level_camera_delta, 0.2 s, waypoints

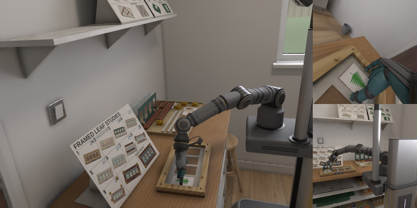R 60 673 873, 0 100 0, -26 0 -97, 44, tips 13 0 104, 13 78 105, 5 37 62. Base. Camera 702, -3 36 93, 100 7 0

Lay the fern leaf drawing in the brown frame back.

R501470524500500500501t500500500i500501500 B500500500
